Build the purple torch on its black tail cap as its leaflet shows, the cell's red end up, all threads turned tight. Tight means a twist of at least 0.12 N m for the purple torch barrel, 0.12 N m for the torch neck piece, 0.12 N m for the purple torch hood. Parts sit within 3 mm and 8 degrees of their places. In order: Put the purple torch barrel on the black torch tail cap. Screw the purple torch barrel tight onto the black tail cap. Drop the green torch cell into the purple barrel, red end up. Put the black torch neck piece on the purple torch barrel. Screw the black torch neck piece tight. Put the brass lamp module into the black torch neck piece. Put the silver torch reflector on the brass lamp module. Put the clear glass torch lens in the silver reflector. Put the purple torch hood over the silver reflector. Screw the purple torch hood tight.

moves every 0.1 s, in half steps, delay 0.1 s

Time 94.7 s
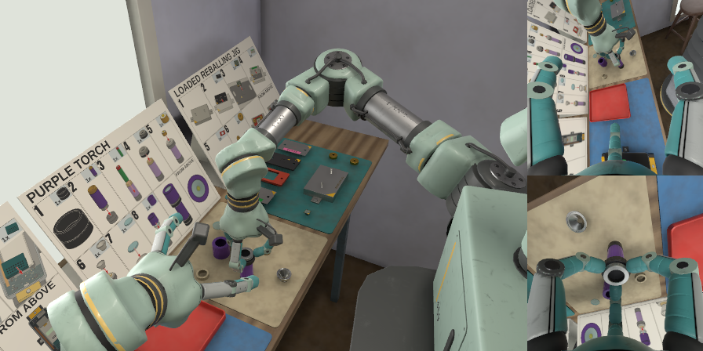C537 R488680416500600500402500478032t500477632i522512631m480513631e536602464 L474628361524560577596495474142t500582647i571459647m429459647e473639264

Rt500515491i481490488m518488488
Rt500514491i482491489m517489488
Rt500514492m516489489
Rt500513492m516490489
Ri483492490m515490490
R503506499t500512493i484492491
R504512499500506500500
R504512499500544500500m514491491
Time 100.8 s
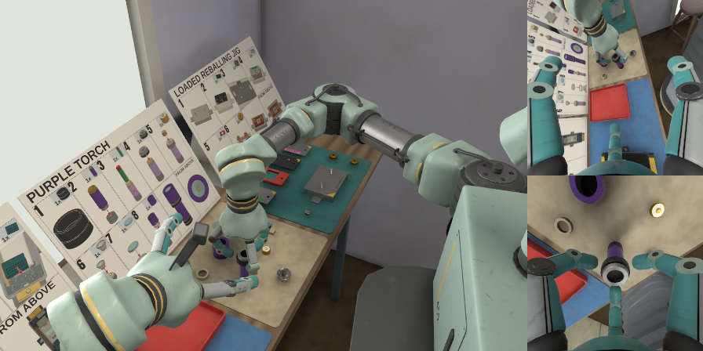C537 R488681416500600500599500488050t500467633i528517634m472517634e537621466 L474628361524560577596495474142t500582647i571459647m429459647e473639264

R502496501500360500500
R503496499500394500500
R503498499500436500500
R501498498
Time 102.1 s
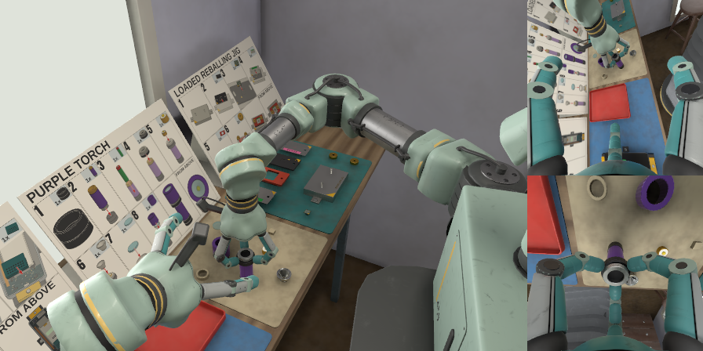C537 R488680416500600500581500559035t500476634i522513634m478513634e536616466 L474628361524560577596495474142t500582647i571459647m429459647e473639264

Rt500518488i477487482m522487482
Rt500519487i476486480m524486480
Ri477486482m524486481
Ri477485483
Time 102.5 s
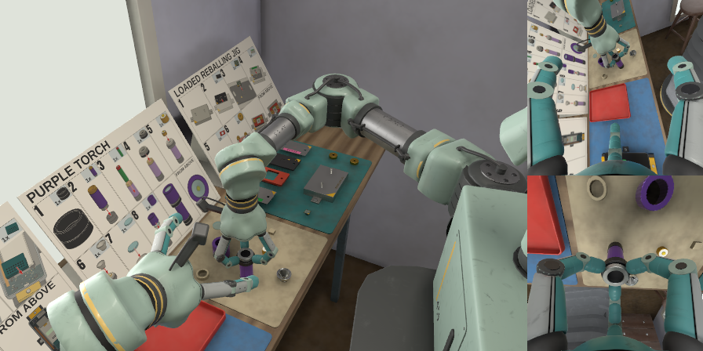C537 R488680416500600500581500559032t500477632i520513631m478512632e536616466 L474628361524560577596495474142t500582647i571459647m429459647e473639264

hold
Ri478485483m525487481
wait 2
R504514499
R506528500500508500500
R506532502500546500500
R506530502499590497500
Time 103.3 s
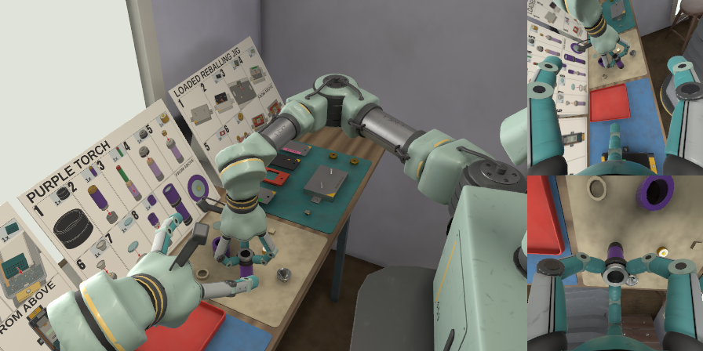C537 R488681416499600500581501558032t500477632i520513631m478512632e537616466 L474628361524560577596495474142t500582647i571459647m429459647e473639264

R505530504499628497500
R505528504499648497500
R505528504499656497500
R508528503499660497500
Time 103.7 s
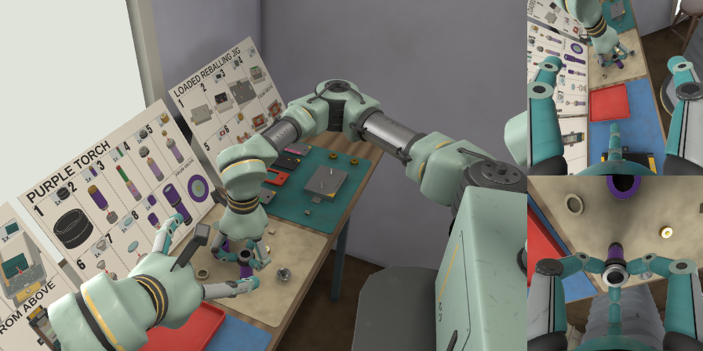C537 R488681416499600500599501510032t500477631i520513630m478512631e537620467 L474628361524560577596495474142t500582647i571459647m429459647e473639264

R508528503499660497500
R508528503499660497500
R506526502499660497500e500562494
R506526500499660497500
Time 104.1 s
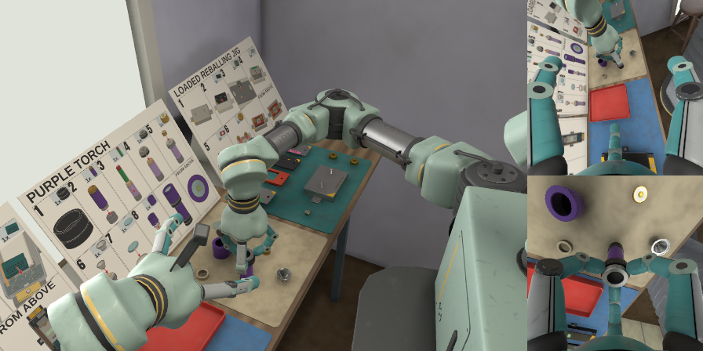C537 R488681416498600500575501434032t500477631i520513630m478512631e537625467 L474628361524560577596495474142t500582647i571459647m429459647e473639264

R506526500499660496500
R508526501499654496500
R506526500499616496500
R506526500501572498500
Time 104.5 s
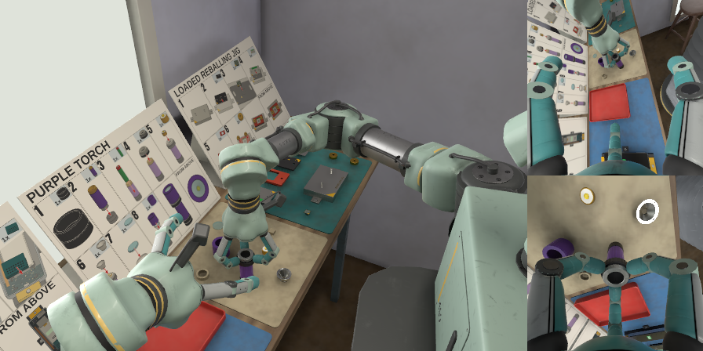C537 R488681416499600500504500400032t500477631i521513630m478512631e537632466 L474628361524560577596495474142t500582647i571459647m429459647e473639264

hold
hold
hold
hold
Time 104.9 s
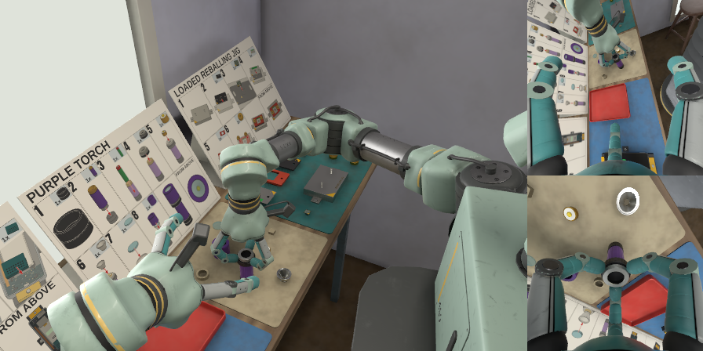C537 R488681416499600500474500403033t500477631i521513630m479513631e537634466 L474628361524560577596495474142t500582647i571459647m429459647e473639264

hold
hold
R504514501t500515492i481488488m520488487
R504504501t500506498i492495497m509495497
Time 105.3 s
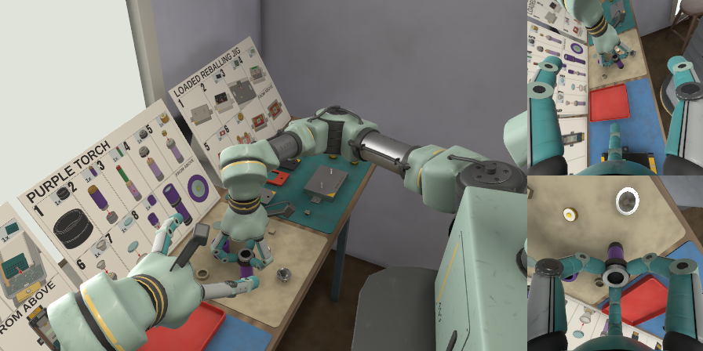C537 R488681416498600500474500404032t500477631i521513630m478512631e537634466 L474628361524560577596495474142t500582647i571459647m429459647e473639264

R504500501t500499500i500500501m501500500
R502496501t500498500i502501500m499501500
R503480499t500497500i503501500m498502500
R506464502500498500500t500496501i503502500m497502500
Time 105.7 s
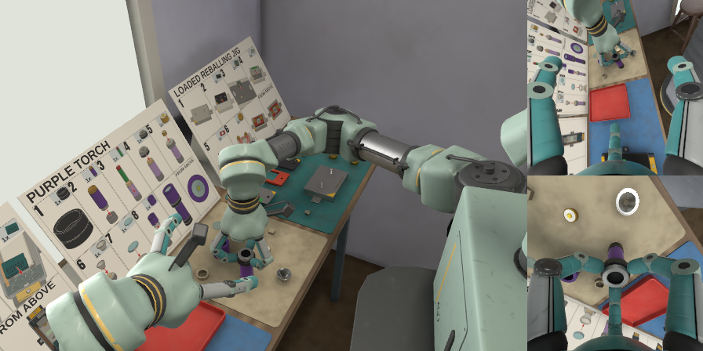C537 R488681416500600500473500404035t500475631i522514630m477513631e537634466 L474629361524560577596495474142t500582647i571459647m429459647e473639264

R514456520500490500500t500495501i505502502m496502501
R526456542500480500500t500495501m497502501
R538470570500472500500
R546488587500464500500
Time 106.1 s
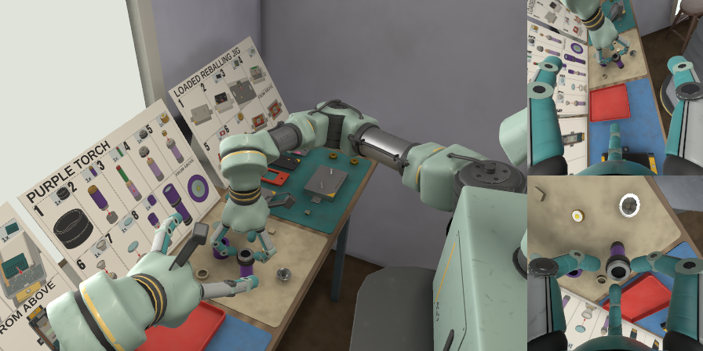C537 R490676418500600500477500403045t500470632i526516632m474515632e539630467 L474628361524560577596495474142t500582647i571459647m429459647e473639264

R548516594500460500500
R546542587500458500500m499500500
R535564565500460500500
R524572542500464500500
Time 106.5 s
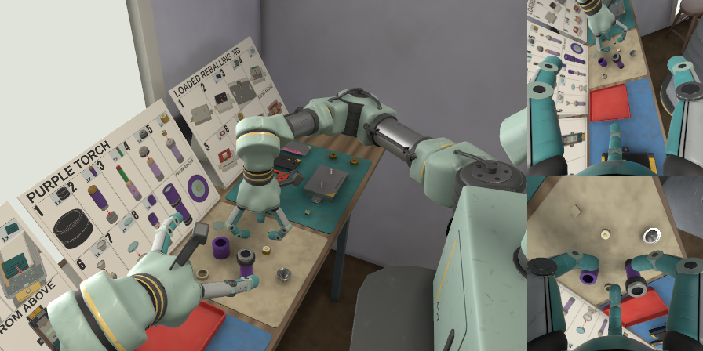C537 R497678433500600500499500400047t500468633i527516632m473516632e554629476 L474628361524560577596495474142t500582647i571459647m429459647e473639264

R512566521500472500500
R506552508500480500500
R504532501
hold
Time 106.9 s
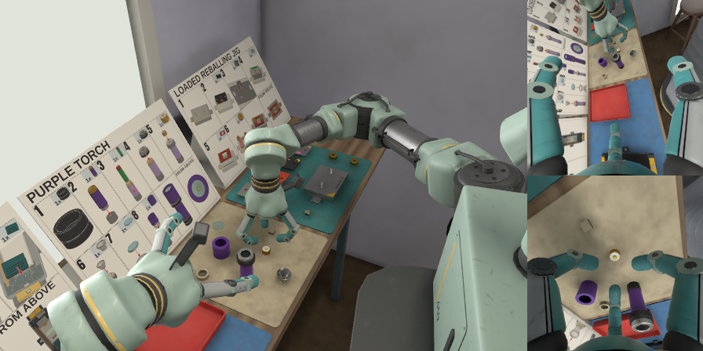C537 R499687437500600500513500401047t500468633i527516632m472516632e557632476 L474628361524560577596495474142t500582647i571459647m429459647e473639264

R503504499502498501500
hold
hold
R501496498
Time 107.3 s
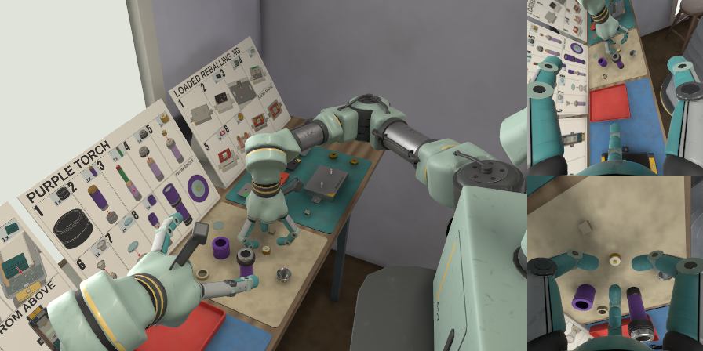C537 R499690437500600500515500401047t500468633i527516632m472516632e558633476 L474628361524560577596495474142t500582647i571459647m429459647e473639264

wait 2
R501506496t500504500i496497500m504498500
R499518496
R499532496m504498500
R499540496t500502500
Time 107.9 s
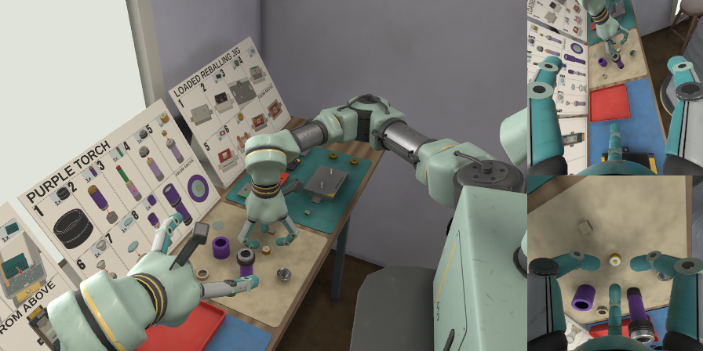C537 R499690437500600500515500401042t500471633i525514632m475514632e557633476 L474628361524560577596495474142t500582647i571459647m429459647e473639264

R501538496t500506498i495497498m506497497
R501528498t500503500i498499500m502499500
R501516498t500504498i494497497m506496497
Rt500500501i500500502m499500502
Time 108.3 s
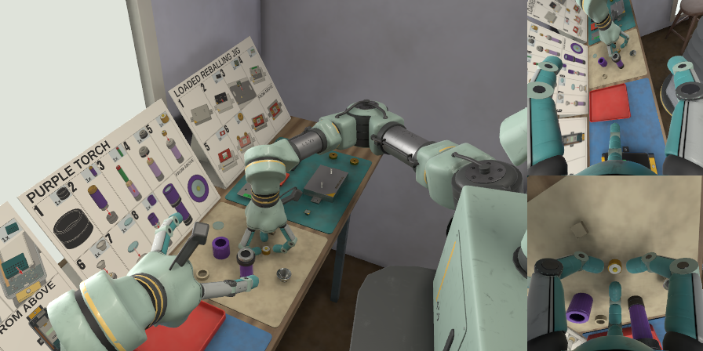C537 R499697437500600500515500401032t500476632i521512631m479512631e557637476 L474628361524560577596495474142t500582647i571459647m429459647e473639264

Rt500503499i495497498m505497498
Rt500499501i502501502m498502502
hold
Rt500498501m497502502
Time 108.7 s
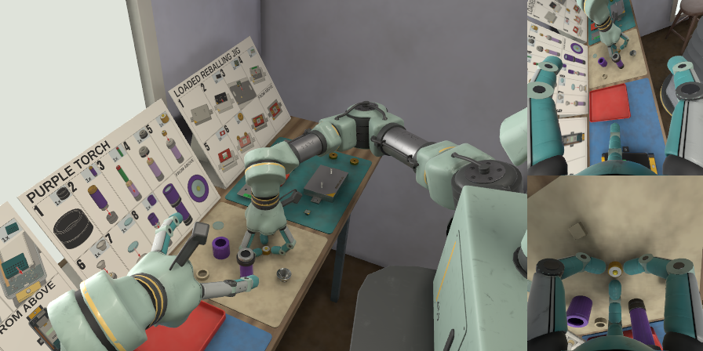C537 R498697437500600500515500401027t500478631i518510631m482510631e557637476 L474628361524560577596495474142t500582647i571459647m429459647e473639264

Rt500504501i497498501m503498501
Rt500508500i493496500m507496500
Rt500503499i497498498m503498498
Rt500502500i498499500m502498500
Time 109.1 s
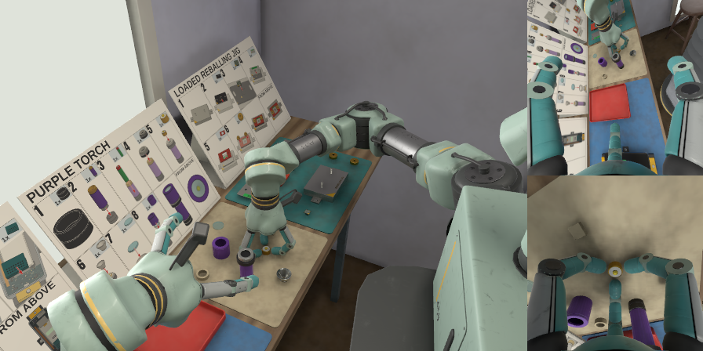C537 R498697437500600500515500401024t500480633i518510633m482510633e557637476 L474628361524560577596495474142t500582647i571459647m429459647e473639264

Rt500503500i496498500m504498500
Rt500503501i497498501m503498501
Rt500504500i496498500m504498500
Rt500500499i499499499m501499499
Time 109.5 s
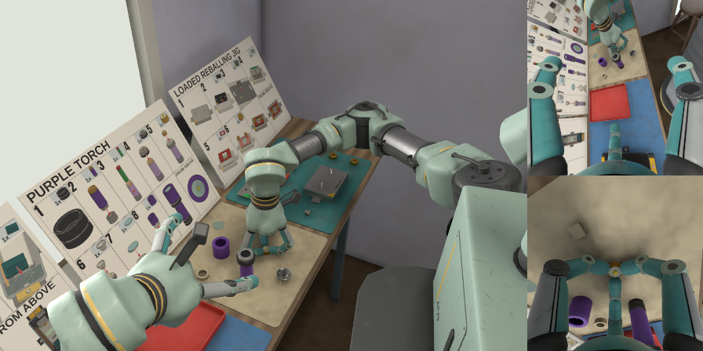C537 R498697437500600500515500401016t500484633i514508633m486508633e557637476 L474628361524560577596495474142t500582647i571459647m429459647e473639264

Rt500502498i496498497m504498497
hold
R503496499t500503499i496497498m504498498
R503484499t500503499i496497498
R503466499500498500500i495497497m505497497
R501438498500484500500t500504498i494496496
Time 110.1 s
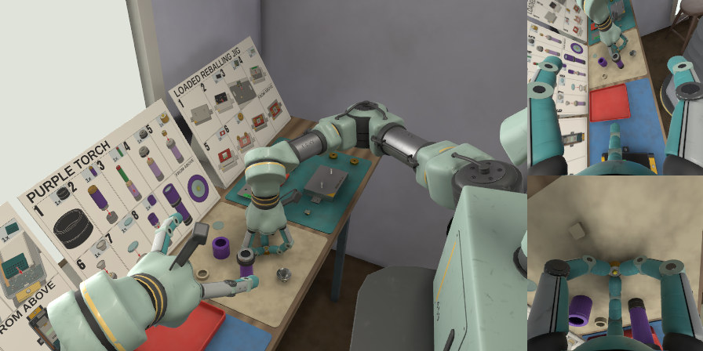C537 R499697437500600500515500401014t500484632i513508632m487507632e557637476 L474629361524560577596495474142t500582647i571459647m429459647e473639264

R501412496500470500500
R498388489500452500500
R492376474500442500500
R475390443500436500500
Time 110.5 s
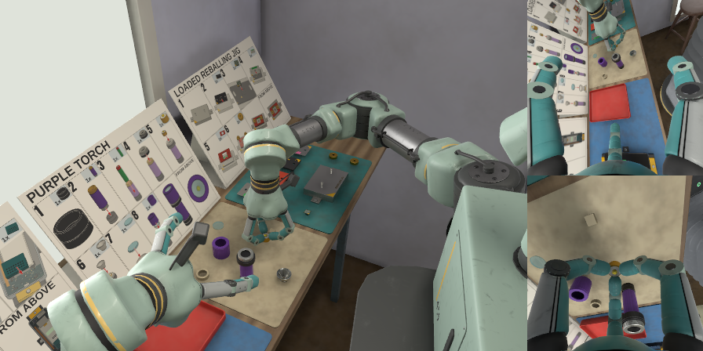C537 R498684436500600500530500405014t500484632i513507632m487507632e557631476 L474628361524560577596495474142t500582647i571459647m429459647e473639264

R461416415500434500500
R452452397501438498500
R454478398501444498500
R463498416500456500500
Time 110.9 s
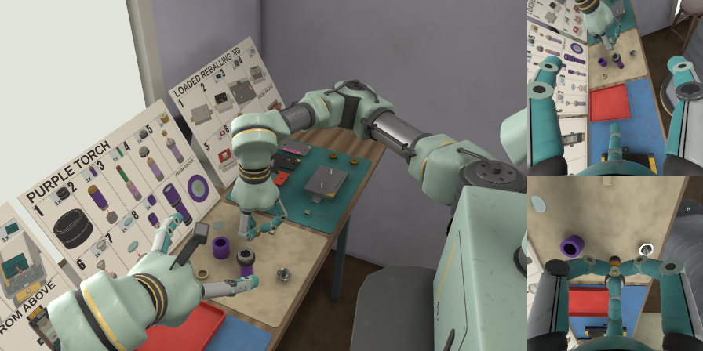C537 R493672425500600500560500420014t500484632i513507632m487507632e546622472 L474628361524560577596495474142t500582647i571459647m429459647e473639264

R474508440500468500500
R486510466499480502500
hold
hold
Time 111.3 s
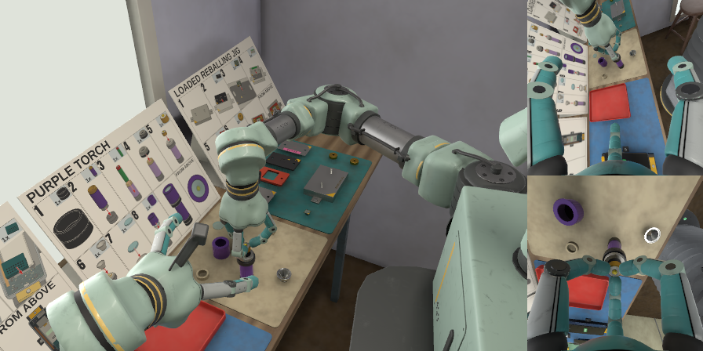C537 R488673415500600500573500432014t500484632i513507632m487507632e537622466 L474628361524560577596495474142t500582647i571459647m429459647e473639264

hold
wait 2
R503500499
R502504501
R502510501
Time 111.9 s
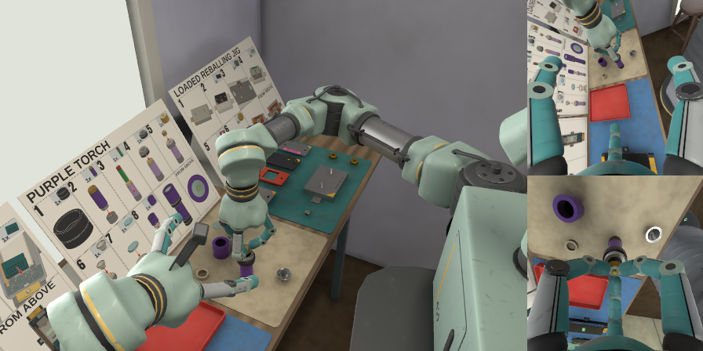C537 R488673415500600500574500432014t500484632i513507632m487507632e536622466 L474628361524560577596495474142t500582647i571459647m429459647e473639264

R502512501
R503514499
R503514499
R503512499
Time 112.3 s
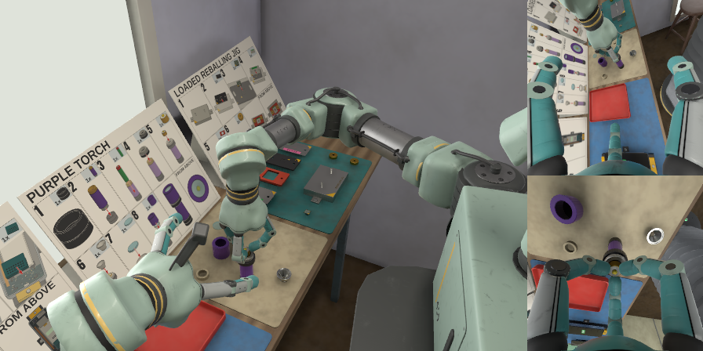C537 R488676415500600500574500432014t500484632i513507632m487507632e536623466 L474628361524560577596495474142t500582647i571459647m429459647e473639264

hold
hold
hold
R503498499t500503498i496497497m504498498
R503496499t500501499i499499499m501499499
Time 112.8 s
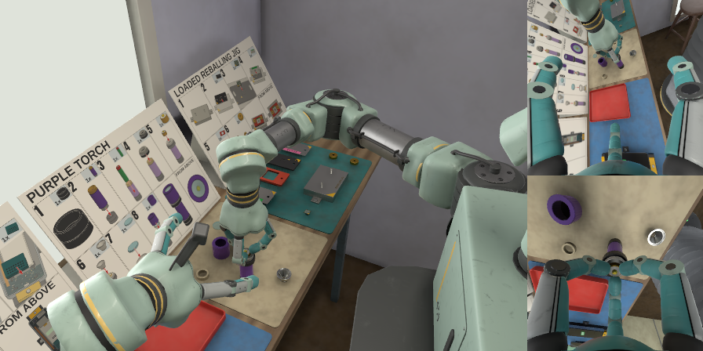C537 R488677415500600500574500432014t500484632i513508632m487507632e536624466 L474628361524560577596495474142t500582647i571459647m429459647e473639264

R503494499t500499500i501500500m499500500
R503490499t500497500i502501500m498501500
R506478500500498500500t500496500i504502500m496502500
R519466500500496500500t500490500i509505500m491506500
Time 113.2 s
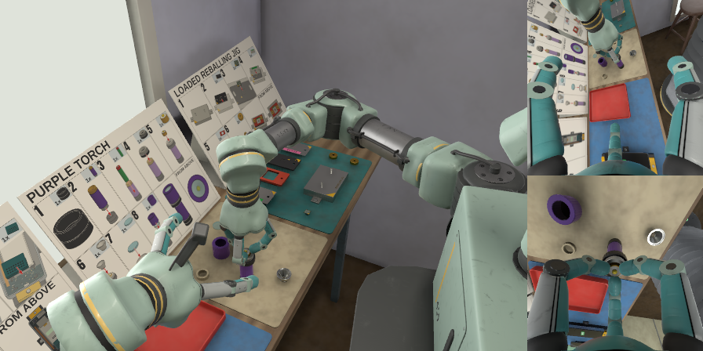C537 R488677415500600500574500432016t500483632i513508632m487507632e536624466 L474629361524560577596495474142t500582647i571459647m429459647e473639264

R549466504500488500500t500488500i511507500m489507500
R581478504500482500500t500491500
R603510507500476500500
R607540509500472500500
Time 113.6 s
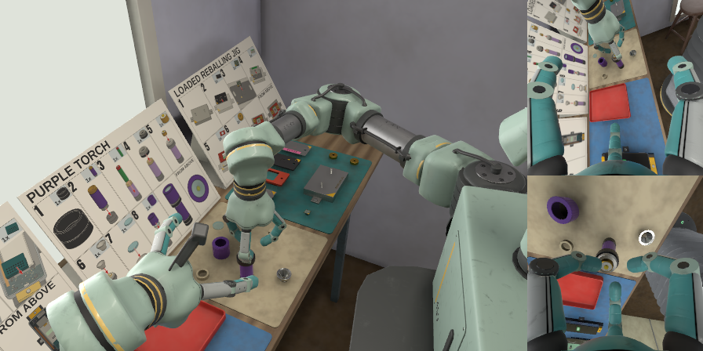C537 R493672416500600500577500436039t500471632i524514632m477514632e540622468 L474629361524560577596495474142t500582647i571459647m429459647e473639264

R587568506501474498500
R558580503501476498500
R532576500501480498500
R515560499500486500500
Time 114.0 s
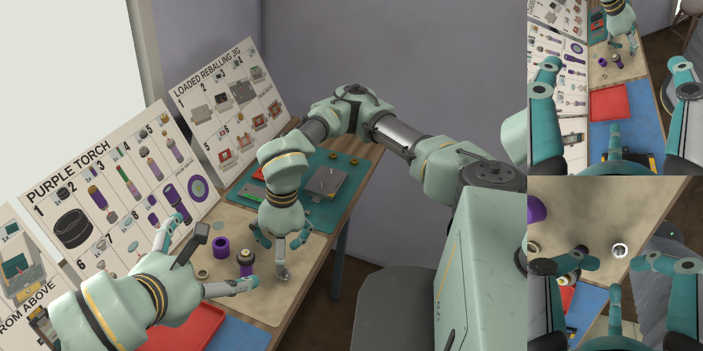C537 R507680417500600500585501447043t500470632i526515632m475515632e548626473 L474628361524560577596495474142t500582647i571459647m429459647e473639264

R507536498500490500500
R503518499
Rm499500500
hold
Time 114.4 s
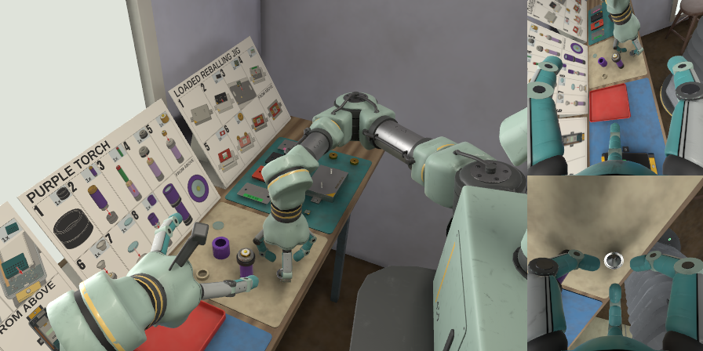C537 R509688417500600500588500452043t500470632i526515632m475515632e550630474 L474629361524560577596495474142t500582647i571459647m429459647e473639264

R503498499
hold
R503500499
R501514498
R499530496
R499540496
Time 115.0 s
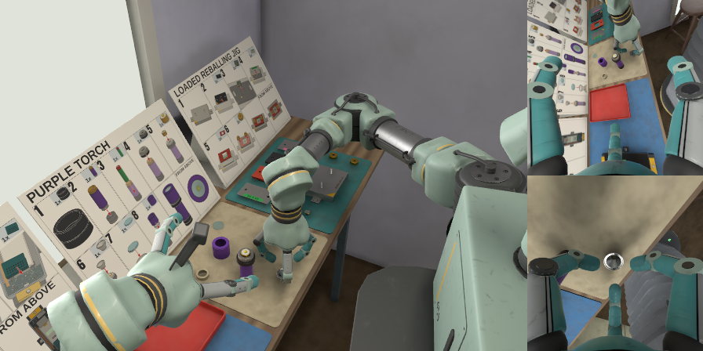C537 R509689417500600500588500453044t500470632i526515632m474515632e550630474 L474628361524560577596495474142t500582647i571459647m429459647e473639264

R499536496
R501524498
hold
hold
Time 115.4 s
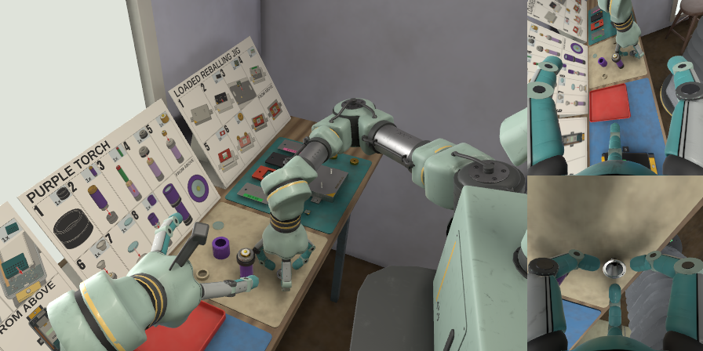C537 R508695417500600500588500453044t500470632i526515632m474515632e550634473 L474629361524560577596495474142t500582647i571459647m429459647e473639264

hold
hold
Rt500509500i493496500m507496500
Rt500513500i490494500m510494500
Ri490494500m510494500
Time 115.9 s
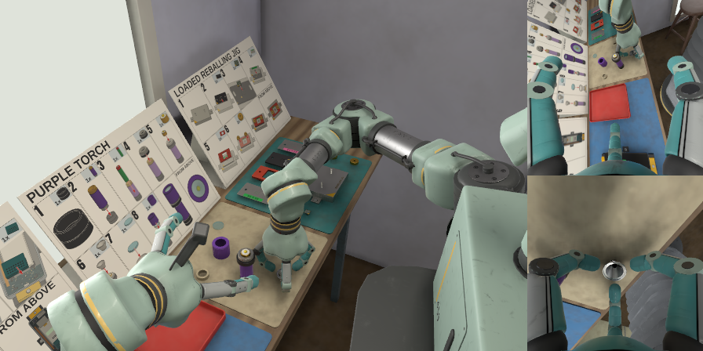C537 R508695417500600500588500453041t500472632i524514632m475514632e550634473 L474628361524560577596495474142t500582647i571459647m429459647e473639264

Rt500500499i498499499m502499499
Rt500500498i497498497m503498497
hold
R501492498t500503499i496498498m504498498
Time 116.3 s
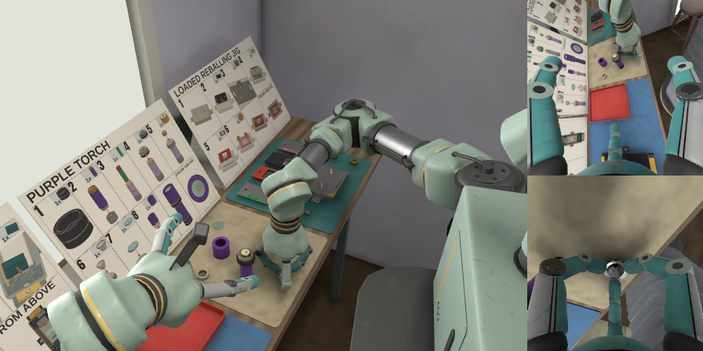C537 R508695417500600500588500453026t500479632i518510632m481510632e550634473 L474628361524560577596495474142t500582647i571459647m429459647e473639264

R501478498
R501454498500492500500
R501426498500474500500
R499400497500456500500
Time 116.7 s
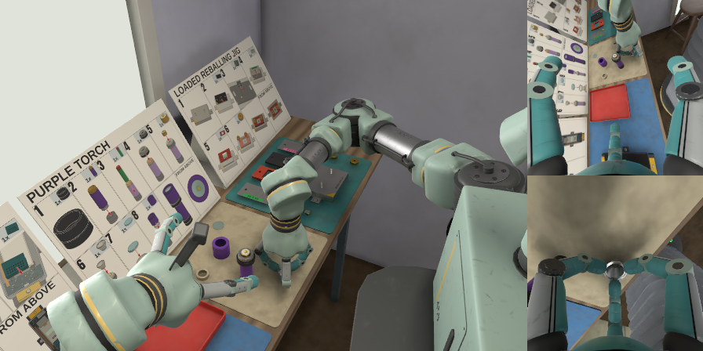C537 R508693417500600500588500453026t500479632i518511632m481510632e550633473 L474629361524560577596495474142t500582647i571459647m429459647e473639264

R494378498500440500500
R475376498500430500500
R444390496500426500500
R418418493501426498500
